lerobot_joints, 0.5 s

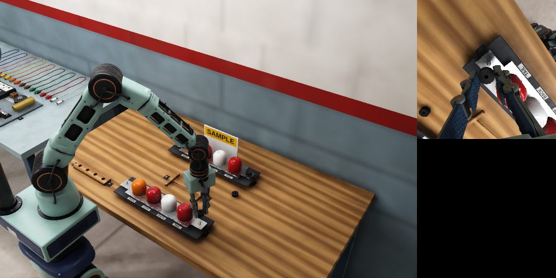R joints 40 32 -9 108 7 41 -118, 349 -348 105, 0 0 -100, -90 43 0, 27. Torso joints 441. Base. Camera -475 -1001 1190, 65 48 -59, 59 -81 -1
{"j1.pos": 40.3, "j2.pos": 31.6, "j3.pos": -9.0, "j4.pos": 107.6, "j5.pos": 7.2, "j6.pos": 41.4, "j7.pos": -118.0, "grip.pos": 19, "t1.pos": 440.8, "forward.pos": 0.0, "left.pos": 0.0, "turn_left.pos": 0.0}

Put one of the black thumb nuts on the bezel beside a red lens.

{"j1.pos": 43.4, "j2.pos": 33.1, "j3.pos": -6.1, "j4.pos": 108.7, "j5.pos": 5.4, "j6.pos": 38.5, "j7.pos": -127.6, "grip.pos": 14, "t1.pos": 440.8, "forward.pos": 0.0, "left.pos": -0.1, "turn_left.pos": 0.0}
